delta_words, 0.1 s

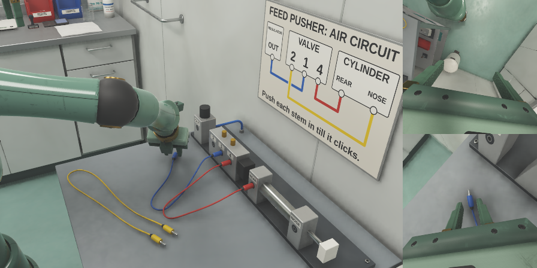R -87 647 960, 7 86 50, 99 1 -15, 30. L -598 315 1231, 0 100 0, -62 0 79, 110. Base. Camera 680, 0 52 85, 100 0 0

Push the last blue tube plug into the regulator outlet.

R right 1 down 13 away 6 cw 1 L right 0 B500500500
